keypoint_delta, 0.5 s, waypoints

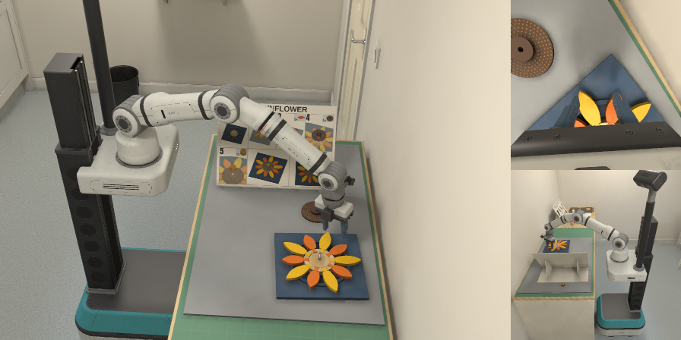R 268 1268 1346, 13 99 3, 80 -8 -60, 56. Base. Camera 1339, 1 61 79, 100 -1 0

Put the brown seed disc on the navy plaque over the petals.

R483498607464499455494506538
